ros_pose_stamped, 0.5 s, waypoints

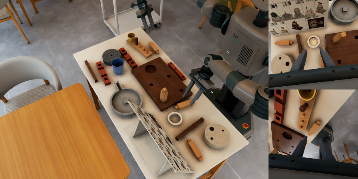R 350 -576 155, -8 46 -88, -94 -34 -9, 48. L 507 45 176, 41 0 -91, -1 -100 0, 50. Base. Camera 1101 530 1258, -28 -52 -81, -86 51 -4
right_pose: {position: {x: 0.3495, y: -0.5763, z: 0.1551}, orientation: {x: -0.800, y: 0.550, z: 0.167, w: 0.173}}
right_gripper: {position: 0.0479}
left_pose: {position: {x: 0.5073, y: 0.0448, z: 0.1764}, orientation: {x: -0.978, y: 0.007, z: -0.209, w: 0.001}}
left_gripper: {position: 0.0503}
base: {forward: 0.0000, left: 0.0000, turn_left: 0.000}

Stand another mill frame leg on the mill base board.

right_pose: {position: {x: 0.3449, y: -0.5702, z: 0.0639}, orientation: {x: -0.653, y: 0.696, z: 0.206, w: 0.216}}
left_pose: {position: {x: 0.5263, y: 0.2176, z: 0.1771}, orientation: {x: -1.000, y: 0.005, z: -0.002, w: 0.000}}
base: {forward: -0.0001, left: -0.0001, turn_left: 0.000}
